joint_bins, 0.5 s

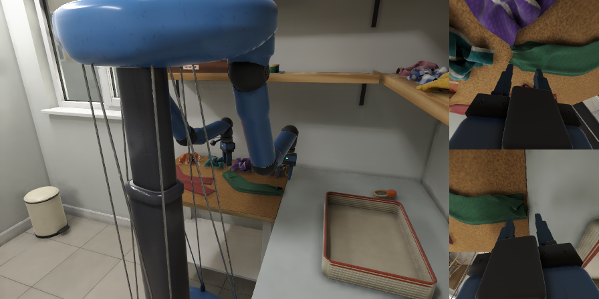R joints -2 18 84 4 -103 -15, 539 -185 872, -2 7 -100, 30 -95 -7, 45. L joints -4 28 66 3 -96 -33, 588 165 855, -5 -5 -100, -61 -79 7, 46. Torso joints 737. Base. Camera -633 -570 1460, 80 49 -35, 52 -85 -2

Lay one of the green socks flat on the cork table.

128 128 128 128 128 128 122 128 138 86 128 160 126 125 128 128 128 128
